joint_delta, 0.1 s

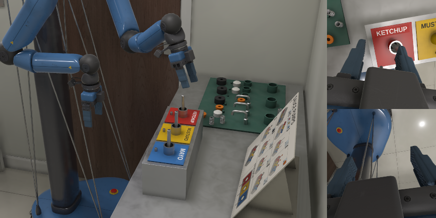R joints -1 -46 140 0 -93 1, 162 -215 92, 0 0 -100, 0 -100 0, 94. L joints -42 29 96 -9 -104 20, 523 -137 253, 36 -12 -93, -31 -95 0, 53. Torso joints 786. Base. Camera 784 -1599 925, -21 86 -47, 97 24 1

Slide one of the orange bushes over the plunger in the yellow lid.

R504500500500500496500 L552467506533520428500 B500500500
